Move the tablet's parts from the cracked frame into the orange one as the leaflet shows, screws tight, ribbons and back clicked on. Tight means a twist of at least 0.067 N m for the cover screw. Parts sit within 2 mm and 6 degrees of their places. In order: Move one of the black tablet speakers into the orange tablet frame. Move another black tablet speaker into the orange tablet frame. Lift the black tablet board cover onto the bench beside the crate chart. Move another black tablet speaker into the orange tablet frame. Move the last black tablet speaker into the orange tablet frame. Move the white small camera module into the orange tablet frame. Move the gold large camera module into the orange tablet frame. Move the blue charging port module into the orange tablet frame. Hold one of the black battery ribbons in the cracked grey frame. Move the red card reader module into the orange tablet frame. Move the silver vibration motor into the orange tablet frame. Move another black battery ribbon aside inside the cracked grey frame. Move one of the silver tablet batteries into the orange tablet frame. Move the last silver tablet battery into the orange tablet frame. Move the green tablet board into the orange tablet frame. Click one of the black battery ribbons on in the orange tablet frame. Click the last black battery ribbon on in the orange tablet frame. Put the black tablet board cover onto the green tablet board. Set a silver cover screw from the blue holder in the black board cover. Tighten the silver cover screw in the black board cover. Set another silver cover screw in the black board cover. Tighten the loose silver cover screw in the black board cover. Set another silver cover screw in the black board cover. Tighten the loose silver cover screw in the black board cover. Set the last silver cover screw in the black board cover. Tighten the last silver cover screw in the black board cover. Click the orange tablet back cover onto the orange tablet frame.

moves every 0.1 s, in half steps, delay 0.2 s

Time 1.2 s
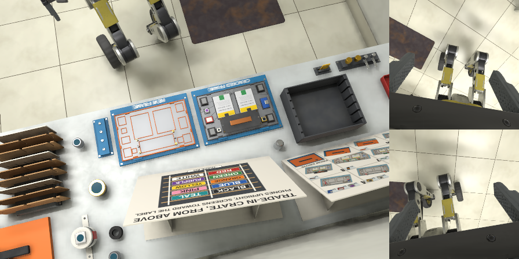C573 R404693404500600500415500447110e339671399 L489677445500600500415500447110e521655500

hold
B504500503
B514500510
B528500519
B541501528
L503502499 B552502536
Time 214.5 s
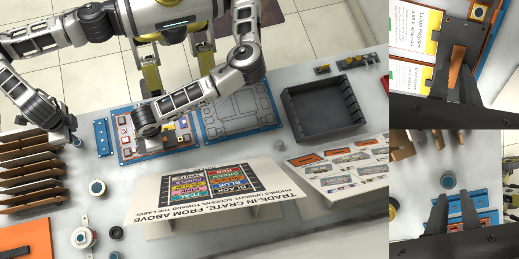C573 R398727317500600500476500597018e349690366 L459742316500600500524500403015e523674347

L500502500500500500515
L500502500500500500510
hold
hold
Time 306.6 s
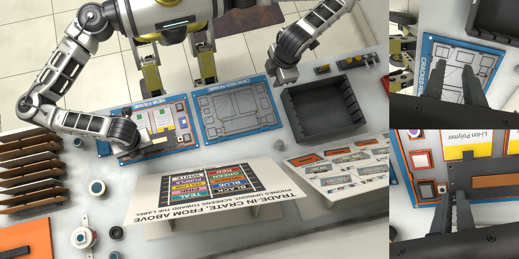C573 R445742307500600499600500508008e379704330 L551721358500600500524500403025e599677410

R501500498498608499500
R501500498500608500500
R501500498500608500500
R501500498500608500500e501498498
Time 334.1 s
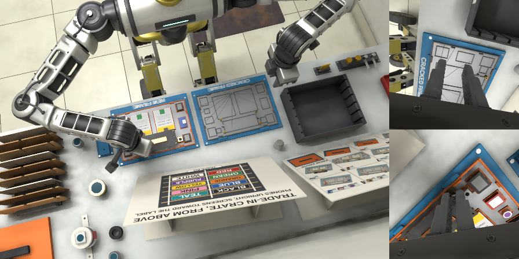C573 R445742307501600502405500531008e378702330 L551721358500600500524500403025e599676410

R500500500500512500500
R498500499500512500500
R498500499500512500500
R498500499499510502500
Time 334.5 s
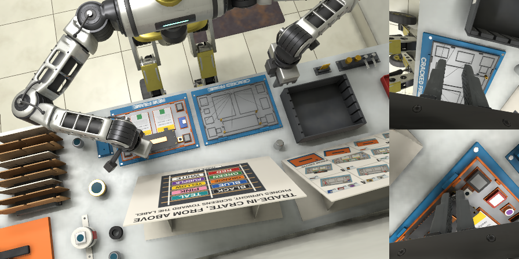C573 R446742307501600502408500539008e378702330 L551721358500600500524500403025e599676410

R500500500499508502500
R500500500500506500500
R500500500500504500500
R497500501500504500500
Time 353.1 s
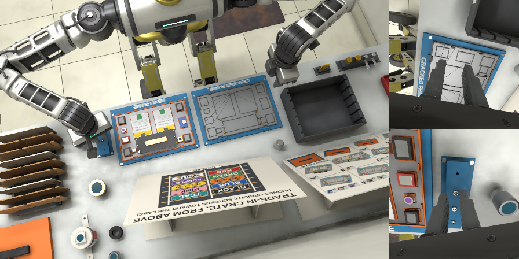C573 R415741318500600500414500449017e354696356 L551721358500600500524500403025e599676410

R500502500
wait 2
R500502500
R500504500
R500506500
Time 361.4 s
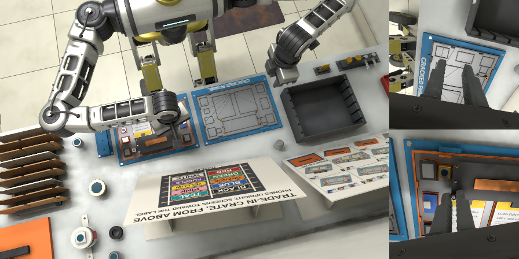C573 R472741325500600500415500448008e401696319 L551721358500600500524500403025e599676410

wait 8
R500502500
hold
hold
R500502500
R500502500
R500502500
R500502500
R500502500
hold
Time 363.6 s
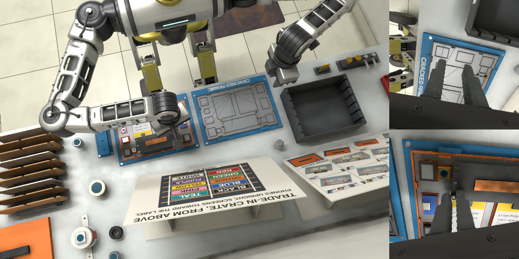C573 R472742325500600500415500448008e401697320 L551721358500600500524500403025e599676410

hold
hold
R500500500
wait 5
R500500500500518500500
R500502500500552500500
R500502500500580500500
R500504500500590500500
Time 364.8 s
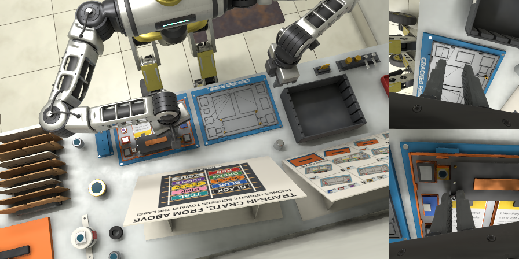C573 R472742325500600500407500464008e401697320 L551721358500600500524500403025e599676410

R500502500500590500500
R498502499500590500500
R498502499502590501500
R498502499502590501500
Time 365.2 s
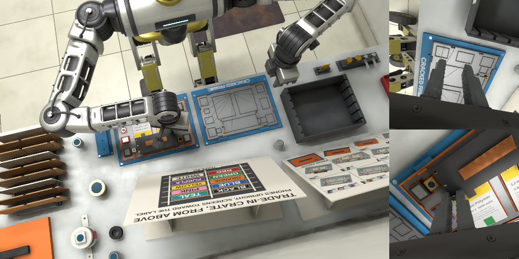C573 R472742325500600500404500529008e401698320 L551721358500600500524500403025e599676410

R498502499500590500500
R498502499499590502500
R498502499499590502500
R498502499500590500500
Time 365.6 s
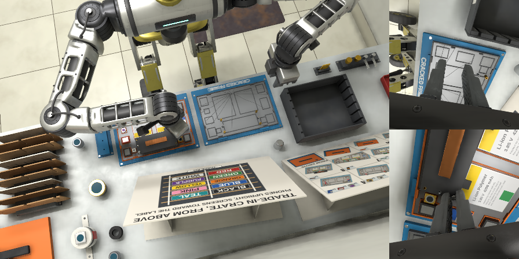C573 R472742325500600500443500582008e401698320 L551721358500600500524500403025e599676410

R498502499500590500500
R498502499500590500500
R497502501499590502500
R497502501500592500500
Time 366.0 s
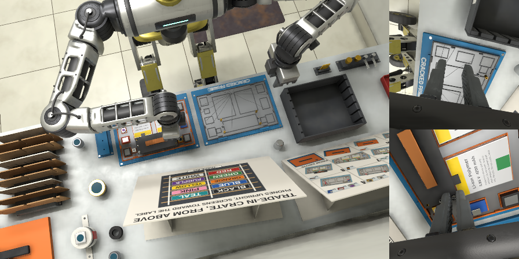C573 R472742325501600500506500600008e401699320 L551721358500600500524500403025e599676410

R497502501500590500500
R497502501502590501500
R499502502502590501500
R499502502501590503500
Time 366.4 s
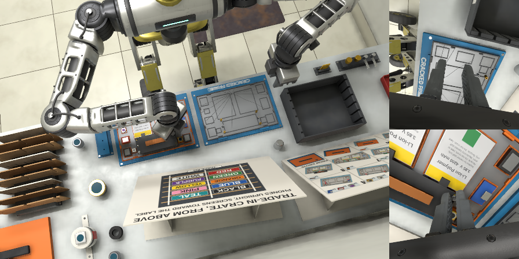C573 R472742325501600500567499574008e401700320 L551721358500600500524500403025e599676410

R499502502499590502500
R499502502500590500500
R499502502500590500500
R499502502502590501500
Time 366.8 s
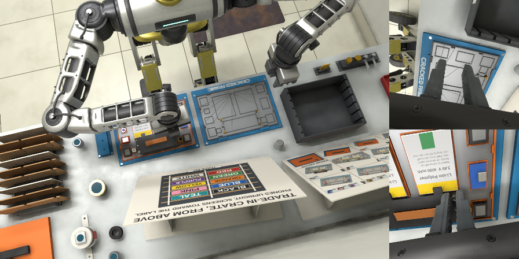C573 R472742325500600499599500517008e401700320 L551721358500600500524500403025e599676410

R499502502502590501500
R499502502500590500500
R499502502500590500500
R499502502500590500500
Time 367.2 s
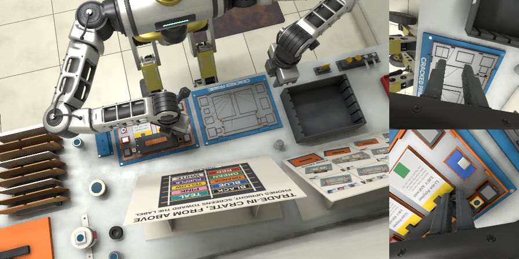C573 R472742325500600499588500452008e401701320 L551721358500600500524500403025e599676410

R500502500501574498500
R500502500503538499500
hold
hold
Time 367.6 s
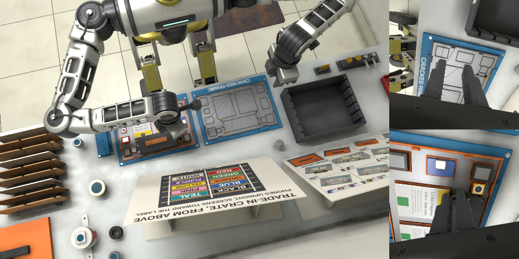C573 R472742325500600500554500416008e401702320 L551721358500600500524500403025e599676410

R500502500500500500514
R500502500500500500505
hold
hold
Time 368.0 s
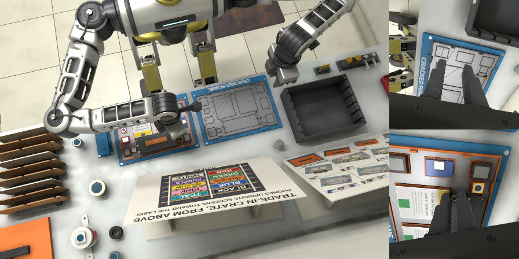C573 R472742325500600500553500415013e401702320 L551721358500600500524500403025e599676410

R500500500500494500500
R500500500500460500500e496474498
R500500500500420500500
R500500500498400499500
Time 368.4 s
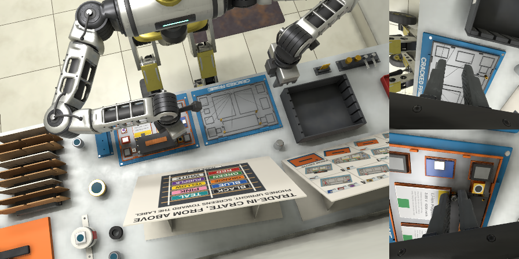C573 R472742325500600500563500422013e401700320 L551721358500600500524500403025e599676410

R500500500500396500500
R500500500500396500500
R500500500500396500500
R500500500500396500500
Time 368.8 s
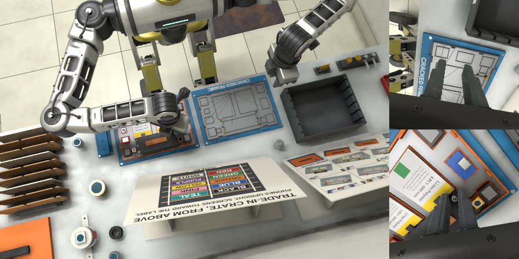C573 R472742325500600500599500486013e401699320 L551721358500600500524500403025e599676410

R500500500500396500500
R502500501500396500500
R502500501500396500500
R500500500500396500500
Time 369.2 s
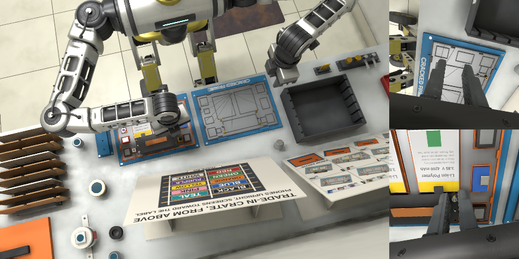C573 R472742325500600500581500559013e401698320 L551721358500600500524500403025e599676410

R498500499501396498500
R498500499501396498500
R498500499500394500500
R500500500500394500500
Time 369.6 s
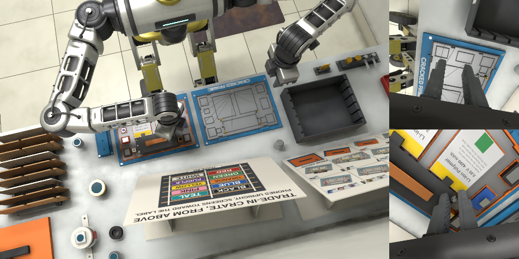C573 R472742325500600500517499599013e400698320 L551721358500600500524500403025e599676410

R500500500500396500500e498492499
R500500500500396500500
R500500500500396500500
R500500500500396500500
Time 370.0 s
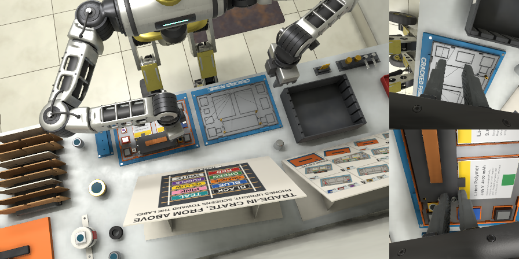C573 R472742325500600500435500576013e400697320 L551721358500600500524500403025e599676410

R500500500500396500500
R502500501500396500500
R502500501500396500500
R500500500500396500500
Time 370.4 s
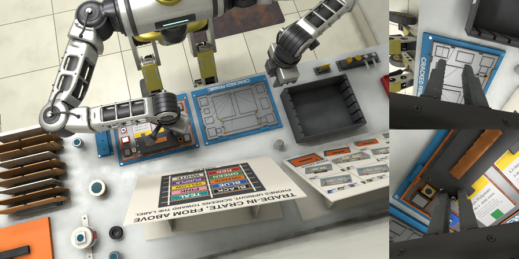C573 R472742325500600500402500519013e401697320 L551721358500600500524500403025e599676410

R500500500500394500500
R500500500500394500500
R500498500500396500500
R500500500500396500500
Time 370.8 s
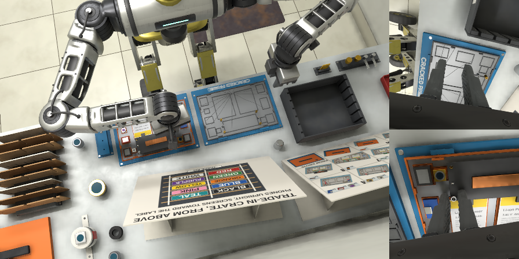C573 R472742325500600500417500444013e401697320 L551721358500600500524500403025e599676410

R500500500500400500500
R500500500500434500500
hold
R500500500500496500500
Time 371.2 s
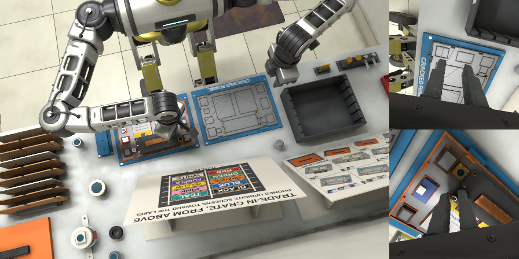C573 R472742325500600500469500405013e400697320 L551721358500600500524500403025e599676410

hold
hold
R500500500500500500487
hold
hold
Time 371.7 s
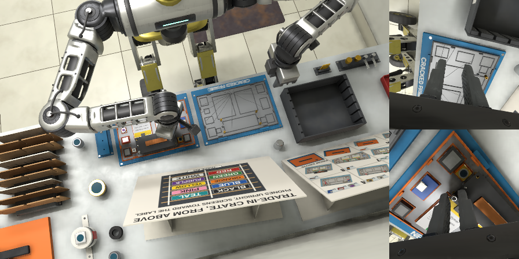C573 R472742325500600500471500404008e400697320 L551721358500600500524500403025e599676410

hold
R500500500500520500500
R500500500500560500500
R500500500500592500500e500494500
R500500500500604500500
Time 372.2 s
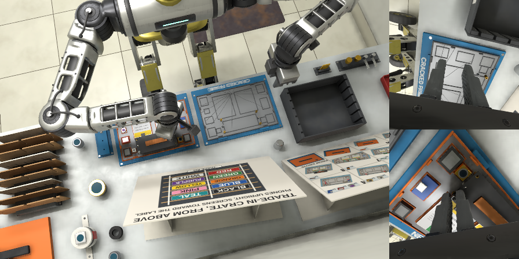C573 R472742325500600500460500408008e401697320 L551721358500600500524500403025e599676410

R500500500500604500500
R500500500500604500500
R500500500500604500500
R500500500500604500500
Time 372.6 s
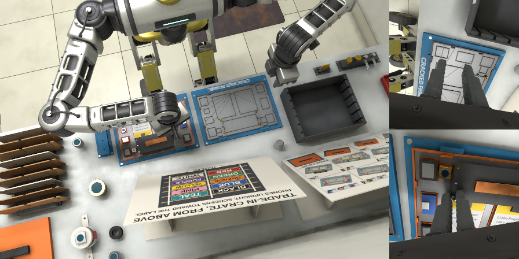C573 R472742325500600500405500470008e401697320 L551721358500600500524500403025e599676410

R498500499500604500500
R498500499500604500500
R498500499500606500500
R498500499500606500500e500496500
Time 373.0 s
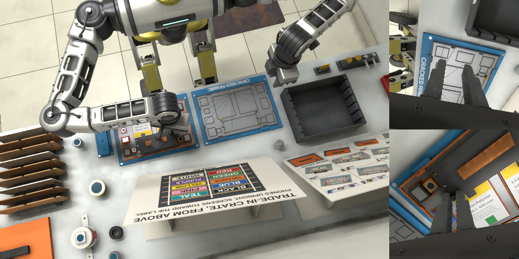C573 R472742325500600500407500536008e401698320 L551721358500600500524500403025e599676410

R498500499500604500500
R498500499500604500500
R498500499500604500500
R497500501500604500500
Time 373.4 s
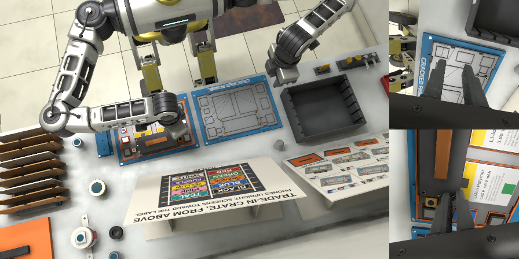C573 R472742325500600500458500591008e401698320 L551721358500600500524500403025e599676410

R497500501500604500500
R497500501502604501500
R497500501502606501500e500496500
R497500501501606503500
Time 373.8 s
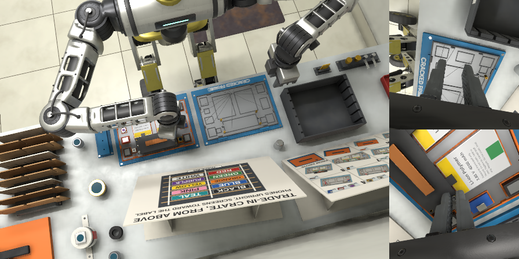C573 R472742325501600500534500594008e400698320 L551721358500600500524500403025e599676410

R497498501501604503500
R499498502500604500500
R499498502500604500500
R499498502500604500500
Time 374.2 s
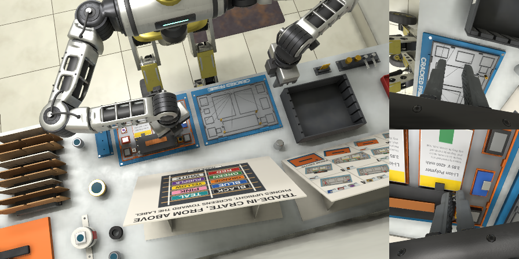C573 R472742325500600500590500543008e400698320 L551721358500600500524500403025e599676410

R499498502502604501500
R499498502502604501500
R499498502500604500500
R499498502500604500500e498494499
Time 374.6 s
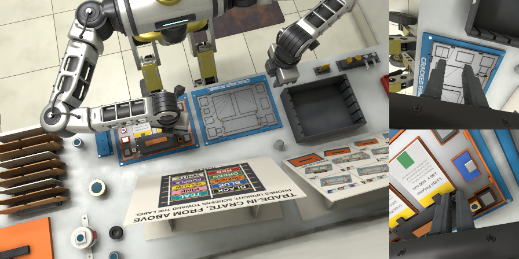C573 R472742325500600500591500459008e401699320 L551721358500600500524500403025e599676410

R499500502500584500500
R499500502502544501500
R499500502502514501500
hold
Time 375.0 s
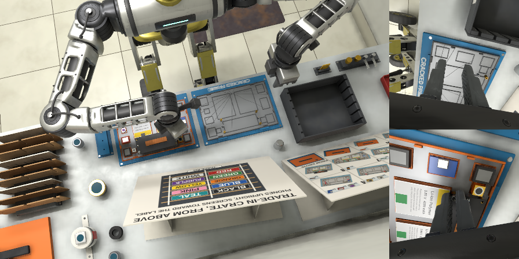C573 R472742325500600499555499417008e401698320 L551721358500600500524500403025e599676410

hold
R499500502500498500514
R499500502500498500506
hold
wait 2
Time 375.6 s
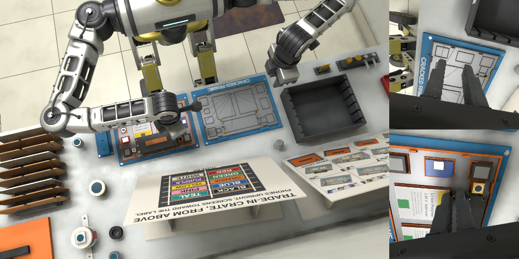C573 R472742325500600499554499416008e401698320 L551721358500600500524500403025e599676410

hold
R500500500500480500500
R500498500500440500500
R500498500500410500500
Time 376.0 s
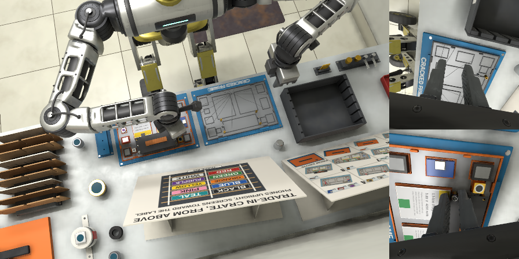C573 R472742325500600500558500419014e401698320 L551721358500600500524500403025e599676410

R500500500500398500500
R500502500500396500500
R501500498500394500500
R501500498500394500500
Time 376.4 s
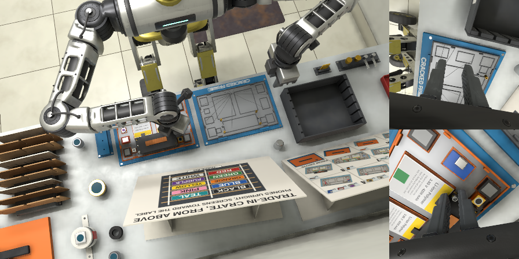C573 R472742325500600500597500477014e401698320 L551721358500600500524500403025e599676410

R500500500500396500500
R500500500500396500500
R500500500500396500500
R500500500500396500500
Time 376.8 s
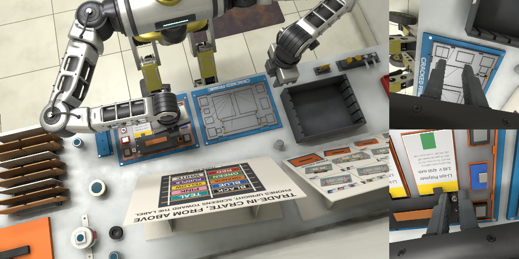C573 R472742325500600500586500552014e401698320 L551721358500600500524500403025e599676410

R499500502500396500500
R499500502500396500500
R500500500500394500500
R501500498500394500500
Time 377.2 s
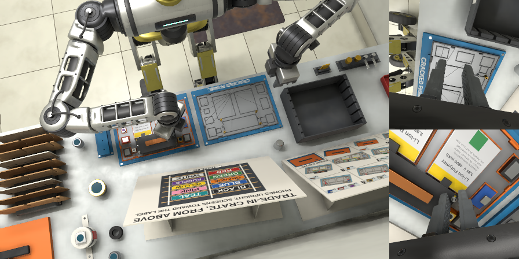C573 R472742325500600500526500597014e401698320 L551721358500600500524500403025e599676410

R501500498500396500500
R500500500500396500500
R500500500500396500500e498492499
R500500500500396500500
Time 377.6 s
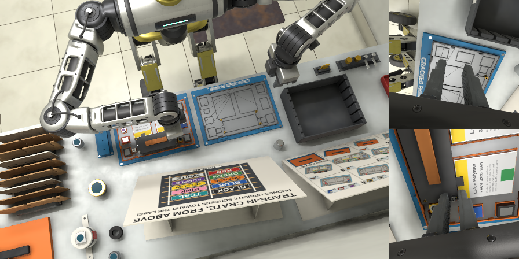C573 R472742325500600500450500587014e401698320 L551721358500600500524500403025e599676410

R500498500500396500500
R500500500500396500500
R500500500500396500500
R500500500502394501500
